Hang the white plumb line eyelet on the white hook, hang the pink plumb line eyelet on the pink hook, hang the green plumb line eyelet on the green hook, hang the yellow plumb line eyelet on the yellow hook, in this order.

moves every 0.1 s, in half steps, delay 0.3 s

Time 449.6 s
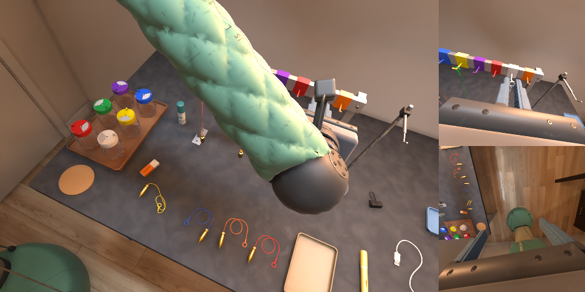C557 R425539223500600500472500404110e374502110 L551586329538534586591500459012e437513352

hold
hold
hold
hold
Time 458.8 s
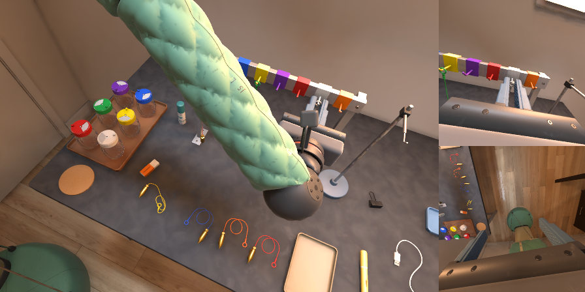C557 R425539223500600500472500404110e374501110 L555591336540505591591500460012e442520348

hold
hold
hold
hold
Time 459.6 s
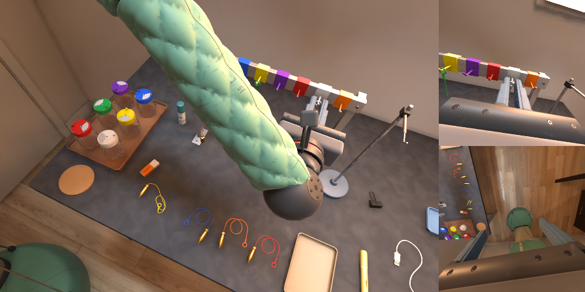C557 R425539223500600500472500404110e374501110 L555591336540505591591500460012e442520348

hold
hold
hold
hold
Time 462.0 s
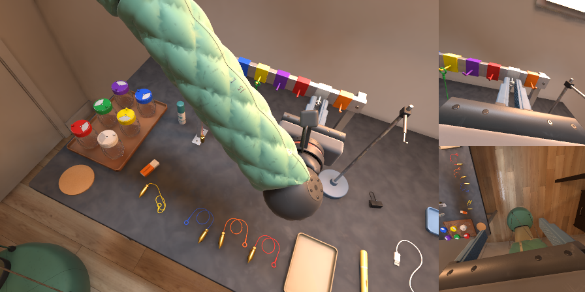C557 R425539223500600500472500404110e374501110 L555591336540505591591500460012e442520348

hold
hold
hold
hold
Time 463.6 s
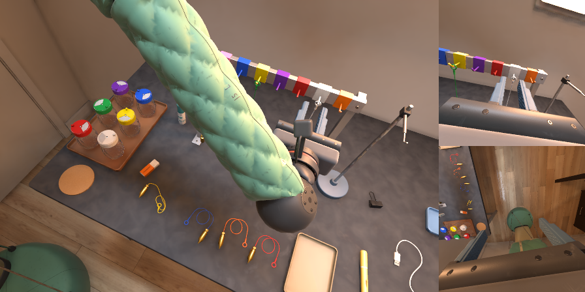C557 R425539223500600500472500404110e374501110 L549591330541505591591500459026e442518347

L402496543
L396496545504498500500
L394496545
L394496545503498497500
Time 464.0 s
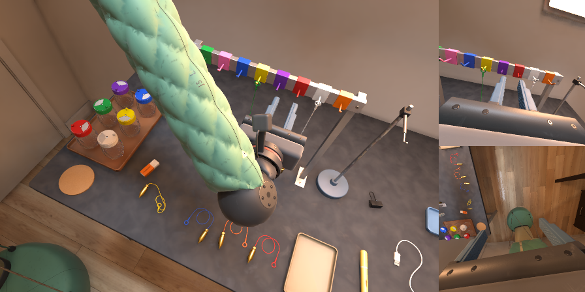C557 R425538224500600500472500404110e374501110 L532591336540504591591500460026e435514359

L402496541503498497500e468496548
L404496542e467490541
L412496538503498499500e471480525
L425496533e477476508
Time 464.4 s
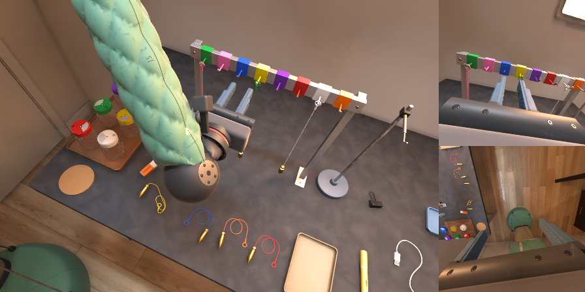C557 R425539223500600500472500404110e374502109 L511591345541502591591500459026e425511373

L442496533503498499500e480480507
R497498497 L465496540e483494515
L485496544
L500496539
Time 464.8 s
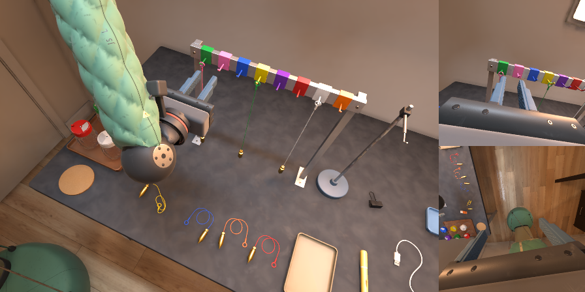C557 R425539223500600500472500404110e374502109 L495591352541500591591500459026e417506379

L506496528
L504496517
L502496507
hold
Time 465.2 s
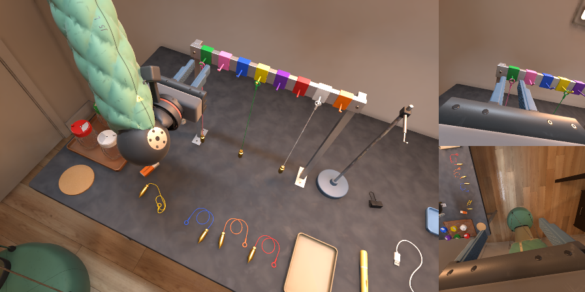C557 R425539224500600500472500404110e374502109 L495591361540500592592500460026e412506384

hold
L496496499500500500494
hold
hold
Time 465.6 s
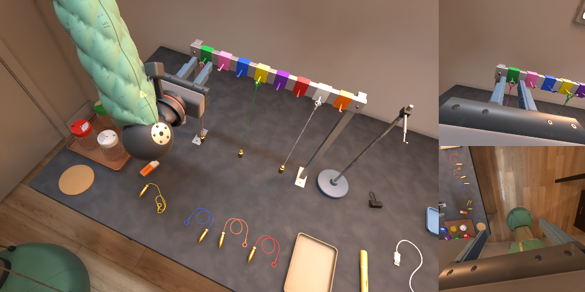C557 R425539223500600500472500404110e374502109 L495591362540500592592500460026e412506384

hold
L496496499500500500480
hold
hold
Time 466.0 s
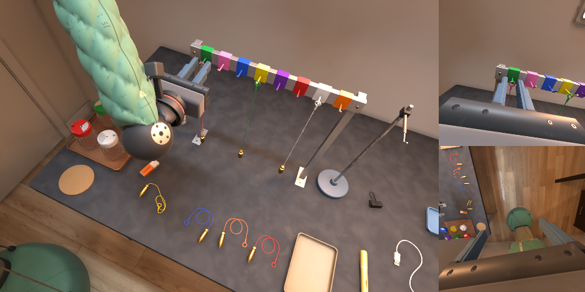C557 R425539224500600500472500404110e374502109 L495591362540500592592500460020e412506384

hold
hold
hold
hold
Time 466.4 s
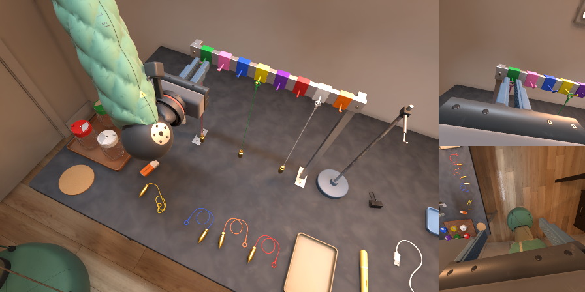C557 R425539223500600500472500404110e374502109 L495591362540500592592500460012e412506384

hold
hold
hold
hold
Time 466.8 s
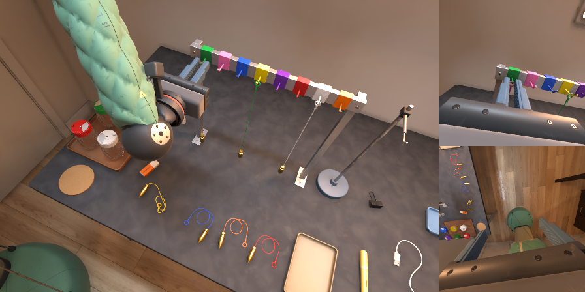C557 R425539223500600500472500404110e374502109 L495591362540500592592500460012e412506384

hold
hold
hold
hold
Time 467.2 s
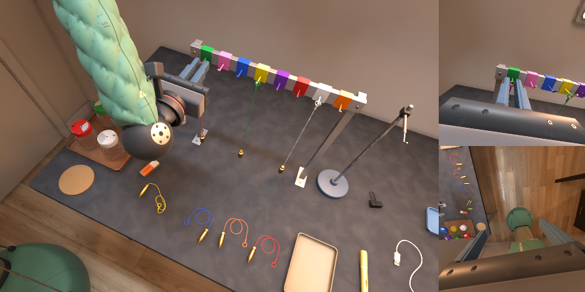C557 R425539223500600500472500404110e374502109 L495591362540500592592500460012e412506384

hold
hold
hold
hold
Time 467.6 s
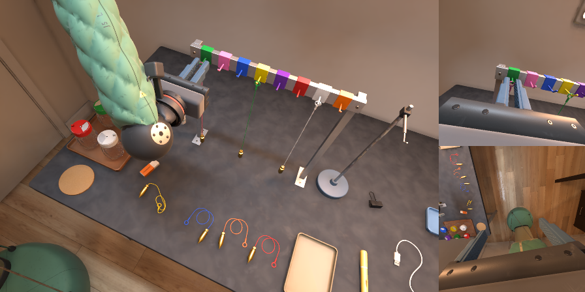C557 R425539223500600500472500404110e374502109 L495591362540500592592500460012e412506384

hold
hold
hold
hold
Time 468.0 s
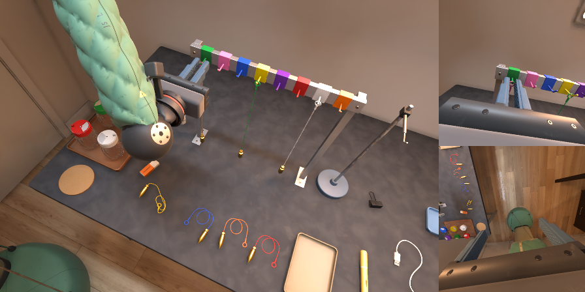C557 R425539223500600500472500404110e374502109 L495591362540500592592500460012e412506384

hold
hold
hold
hold
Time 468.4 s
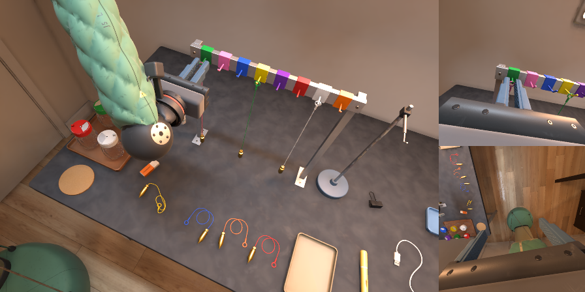C557 R425539223500600500472500404110e374502109 L495591362540500592592500460012e412506384

hold
hold
hold
L496494499485502505500
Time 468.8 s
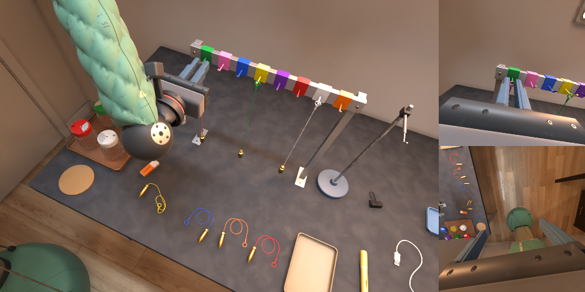C557 R425539223500600500472500404110e374502109 L495591362540500592592500460012e412506384

L497492497472502511500e476506529
L495492496469500514500e476492518
L495490491471500512500e481478499
L492488486474500511500e484484502
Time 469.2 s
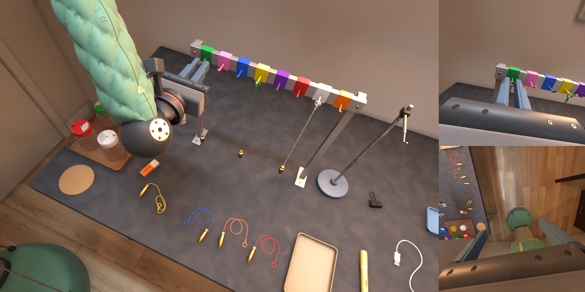C557 R426539223500600500472500404110e374502109 L495591362540511591591500459012e408506388

L492484486479500511500e487498512
L492484488486500508500e494504509
L492484488492500503500
L491484486
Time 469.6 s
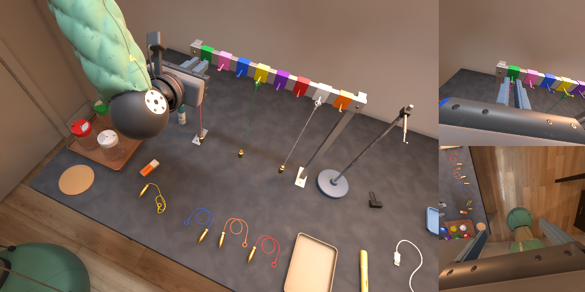C557 R425538223500600500472500404110e374502109 L494589359538531587591500460012e402503391

L491484484
L495488481
L499492480
L506494485
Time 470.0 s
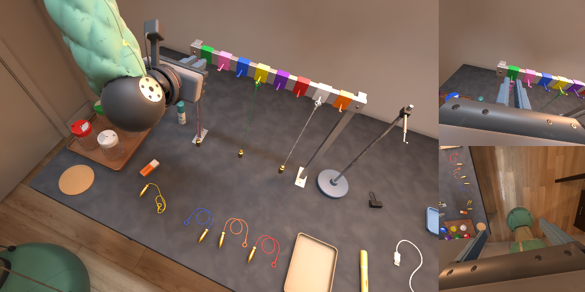C557 R425539224500600500472500404110e374502109 L493587357538534586591500460012e400502392

L513494490
L514496491
L514496491
L514496491
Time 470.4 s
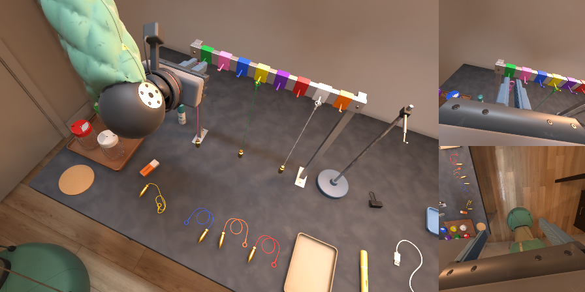C557 R425539223500600500472500404110e374502109 L495586354538534586591500460012e403501389

L514494491
L514494491
L514496491
L512496492
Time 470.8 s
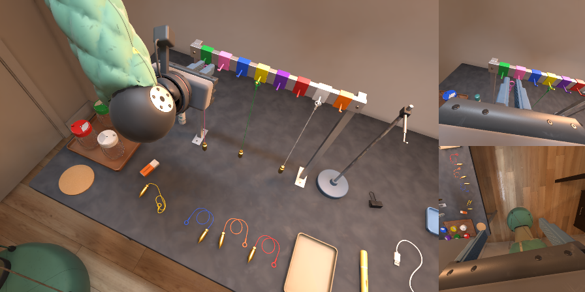C557 R425539223500600500472500404110e374502109 L499586352538534586592500460012e405501387

L509496495
L503496497
hold
hold
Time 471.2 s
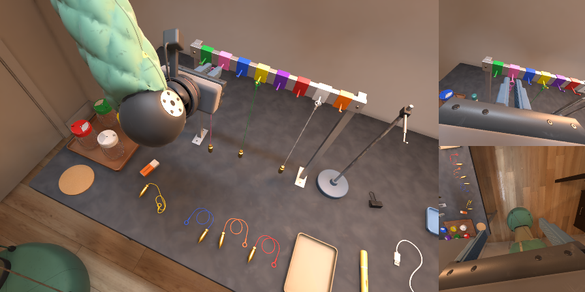C557 R425539223500600500472500404110e374502109 L502586351538534586592500460012e408501384

hold
hold
hold
hold
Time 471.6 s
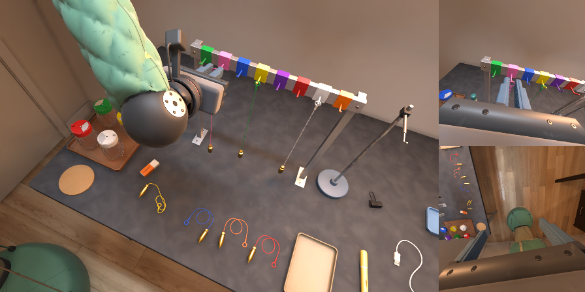C557 R425539223500600500472500404110e374502109 L502586351538534586591500460012e408501384

hold
hold
hold
hold
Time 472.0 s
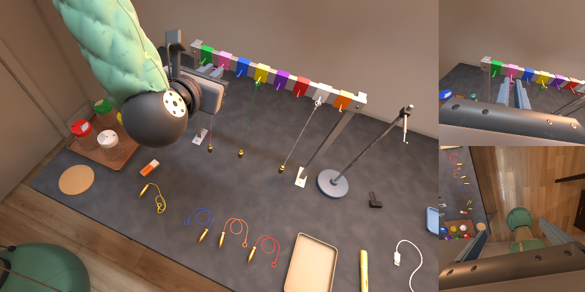C557 R425539223500600500472500404110e374502109 L502586351538534586591500460012e408501384

hold
hold
hold
hold
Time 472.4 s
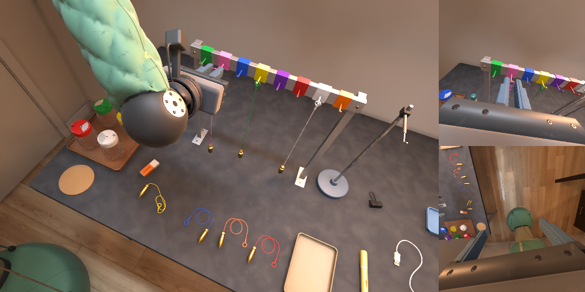C557 R425539223500600500472500404110e374502109 L502586351538534586591500460012e408501384

hold
hold
hold
hold
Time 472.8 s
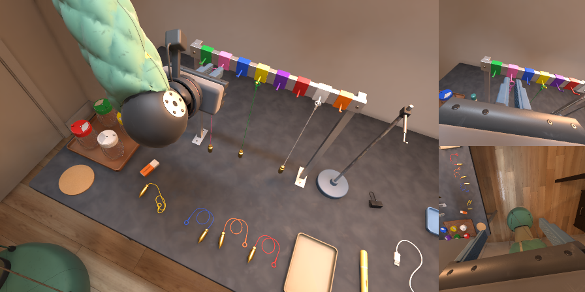C557 R425539223500600500472500404110e374502109 L502586351538534586591500460012e408501384

hold
hold
hold
hold
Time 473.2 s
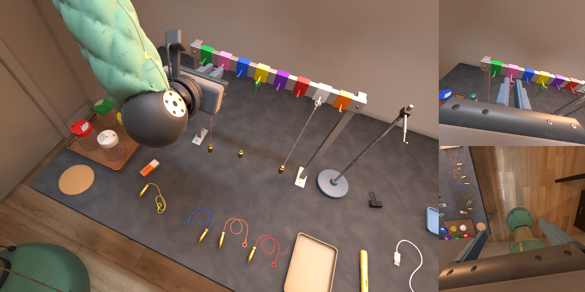C557 R425539223500600500472500404110e374502109 L502586351538534586591500460012e408501384

hold
hold
hold
hold
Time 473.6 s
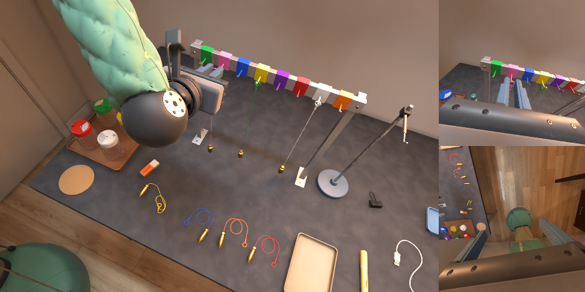C557 R425539223500600500472500404110e374502109 L502586351538534586591500460012e408501384

hold
hold
hold
hold
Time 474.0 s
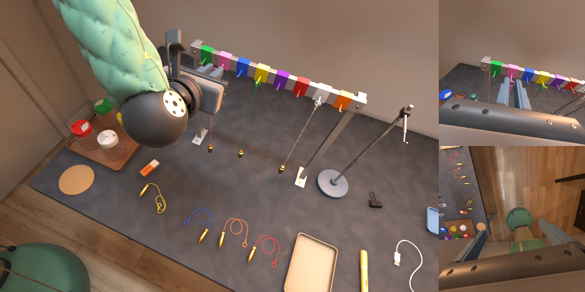C557 R425539223500600500472500404110e374502109 L502586351538534586591500460012e408501384

hold
hold
hold
hold
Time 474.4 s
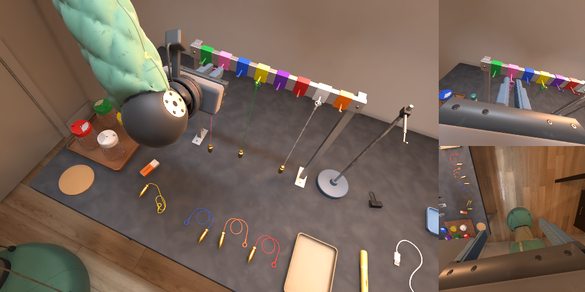C557 R425539223500600500472500404110e374502109 L502586351538534586591500460012e408501384

hold
hold
L499496504
L501498509
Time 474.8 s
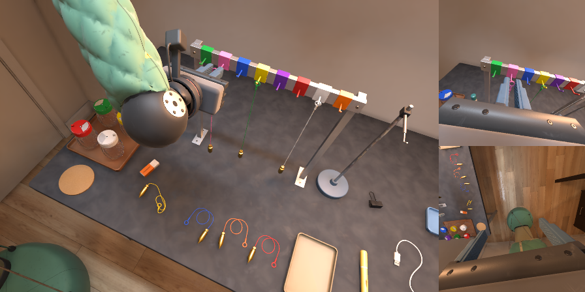C557 R425539223500600500472500404110e374502109 L502586351538534586591500460012e408501384

L502500512
L503504514
L503508514503500499500
L502510512505500498500
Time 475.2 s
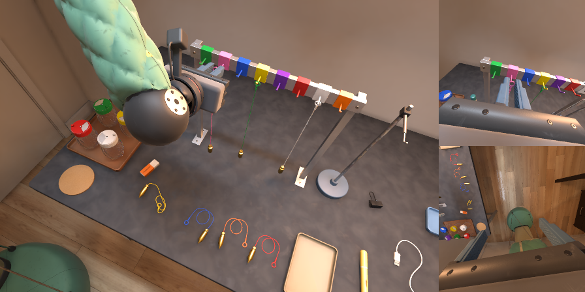C557 R425539223500600500472500404110e374502109 L503586352538534586591500460012e407502385

L503508510511500494500
L503506508516500491500
L502504507523500490500e540496453
L500500506526500489500
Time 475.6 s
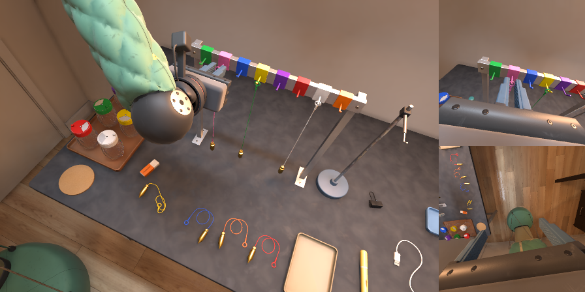C557 R425539223500600500472500404110e374502109 L504589355538530587592500460012e409503385

L499498504526500489500
L499498504521500489500
L497498501514500492500
L497496501
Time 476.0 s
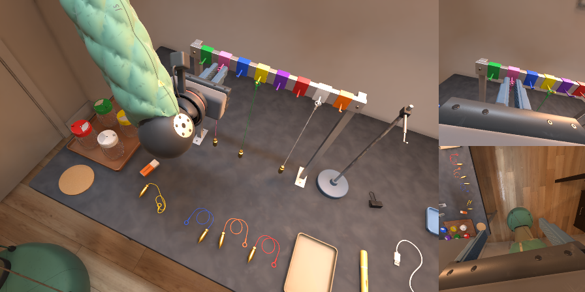C557 R425539223500600500472500404110e374502109 L505590357540512591592500460012e415501377

hold
hold
hold
hold
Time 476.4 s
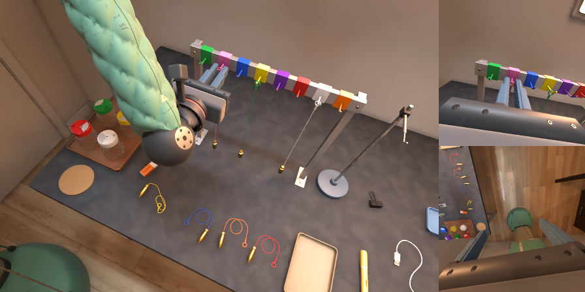C557 R425539223500600500472500404110e374502109 L505590358540505591592500460012e417502374

hold
L496496499
hold
hold
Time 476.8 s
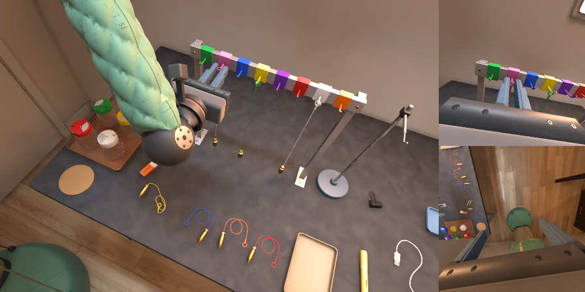C557 R425539223500600500472500404110e374502109 L505590357540505591592500460012e417502374

hold
hold
hold
hold
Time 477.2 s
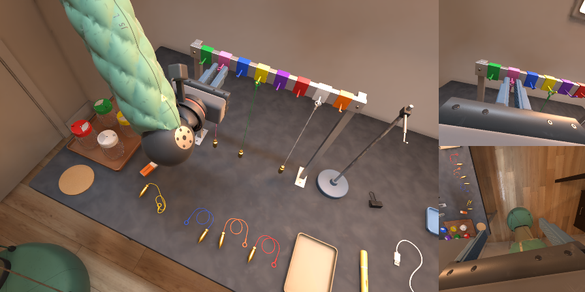C557 R425539223500600500472500404110e374502109 L505590357540505591592500460012e417502374

hold
hold
hold
hold
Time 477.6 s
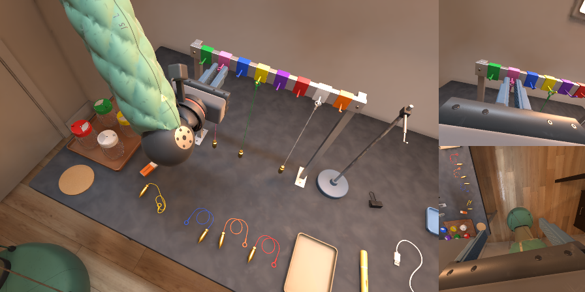C557 R425539223500600500472500404110e374502109 L505590357540505591592500460012e417502374

hold
hold
hold
hold
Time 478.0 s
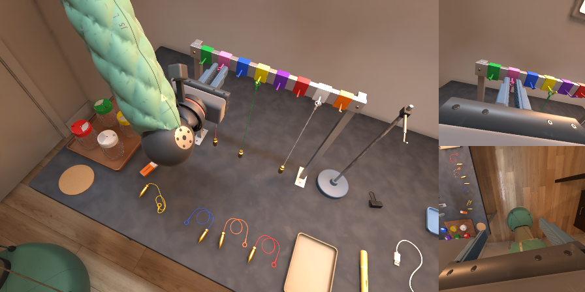C557 R425539223500600500472500404110e374502109 L505590357540505591592500460012e417502374

hold
hold
hold
hold
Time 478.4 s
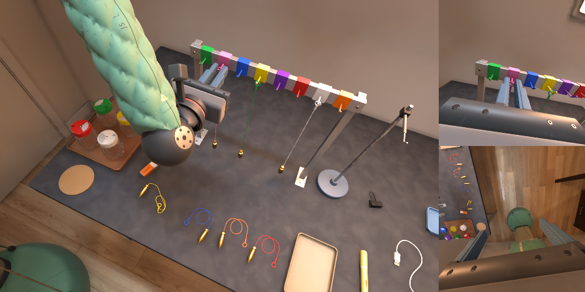C557 R425539223500600500472500404110e374502109 L505590357540505591592500460012e417502374

hold
hold
hold
hold
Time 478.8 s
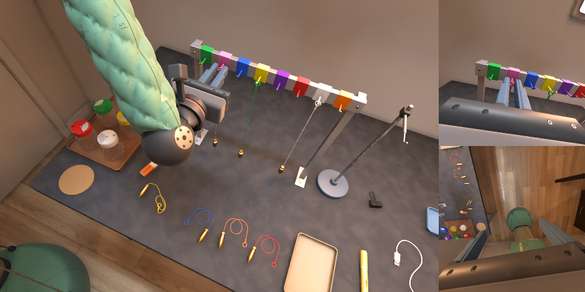C557 R425539223500600500472500404110e374502109 L505590357540505591592500460012e417502374

hold
hold
hold
hold
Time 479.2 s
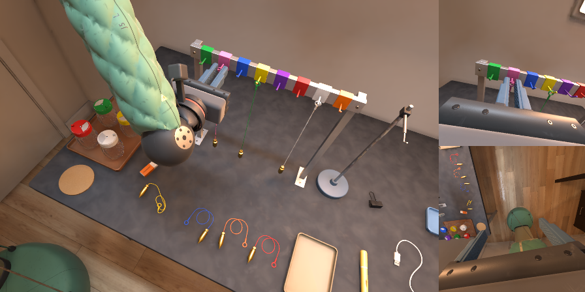C557 R425539223500600500472500404110e374502109 L505590357540505591592500460012e417502374

hold
hold
hold
hold
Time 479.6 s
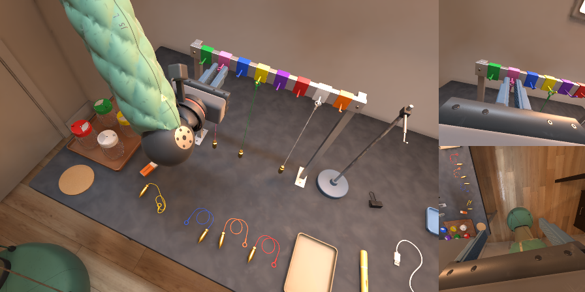C557 R425539223500600500472500404110e374502109 L505590357540505591592500460012e417502374

hold
hold
hold
hold
